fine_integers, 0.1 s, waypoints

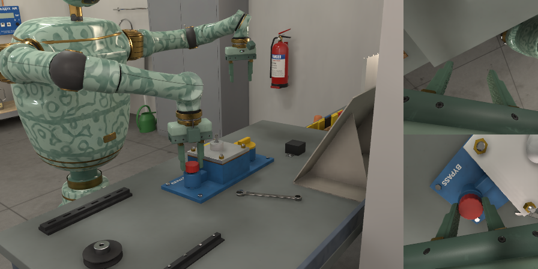R 530 -82 76, 0 0 -100, 67 75 0, 39. L 420 462 212, 0 0 -100, -77 -63 0, 60. Base. Camera 1091 -933 491, -50 81 -31, 86 51 -4
53004,-8248,7584,-11201,-29332,12,3859,41962,46176,21215,-28393,13438,20,6002,0,0,0

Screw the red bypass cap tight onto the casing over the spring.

53062,-8246,7418,-20598,-23694,12,2537,42015,46206,21267,-28383,13447,96,6002,-42,53,-10
